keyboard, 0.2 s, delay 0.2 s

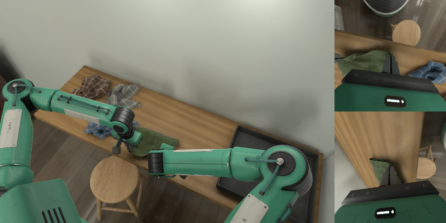R -3 877 415, 11 86 49, -37 49 -79, 3. L -155 875 459, 0 100 0, -91 0 41, 2. Base. Camera 927, 0 80 60, 100 0 0

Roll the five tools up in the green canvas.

R> f1 s1 L> f1
